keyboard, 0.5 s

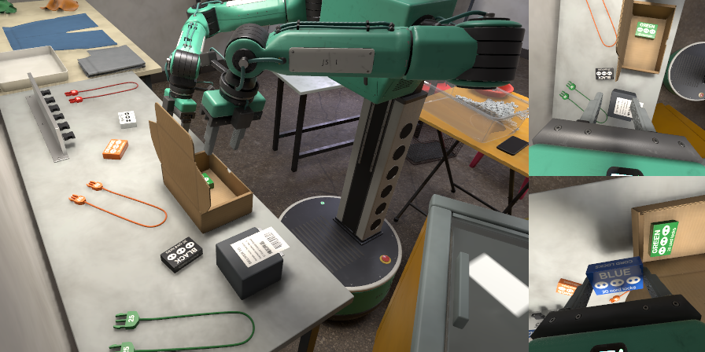R -233 616 973, -20 97 -15, 60 0 -80, 84. L -62 431 645, -23 97 9, 81 14 57, 50. Base. Camera 744, 3 62 79, 100 -5 0

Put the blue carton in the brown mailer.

R> d53 f6 s99 e1 x2
